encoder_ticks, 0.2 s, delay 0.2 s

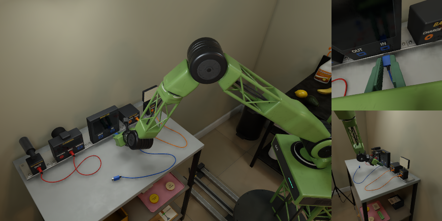R joints -3 54 103 66 -44 155, 1004 -107 38, 57 -60 -56, -73 -69 0, 19. Torso joints 671. Base. Camera 798 797 1000, -3 -76 -65, -100 -2 7
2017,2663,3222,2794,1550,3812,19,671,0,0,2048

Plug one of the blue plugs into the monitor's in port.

2020,2664,3216,2794,1548,3806,0,671,0,0,2048
